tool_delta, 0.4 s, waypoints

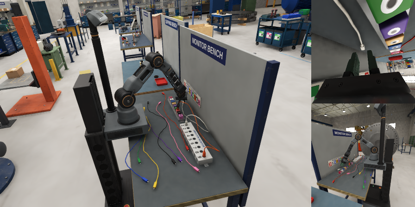R 163 789 1439, 14 80 58, -97 1 22, 24. Base. Camera 853, -4 49 87, 100 8 0

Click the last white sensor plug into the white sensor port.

R494493506498484498500 B500500500
